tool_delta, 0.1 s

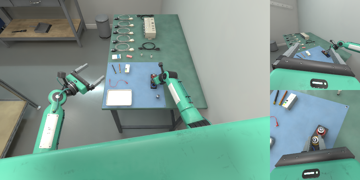R 146 818 608, -35 79 51, 83 -1 56, 23. L -211 533 440, 61 9 79, 78 7 -62, 110. Camera 855, 0 85 53, 100 0 0

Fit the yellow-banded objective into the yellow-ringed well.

R499500500501499500510 L500500500
